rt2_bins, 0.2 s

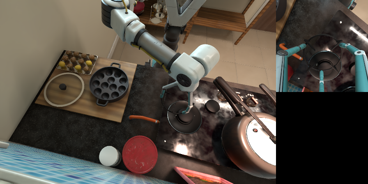R 591 4 126, -1 -1 -100, 2 100 -1, 138, tips 0 -73 201, 68 38 201, -66 36 201. Base. Camera 909 -160 759, -46 -4 -89, -13 99 2

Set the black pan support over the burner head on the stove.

0 152 147 127 128 128 122 76 128 128 128 128 128 128 128 128 128 128 128 128
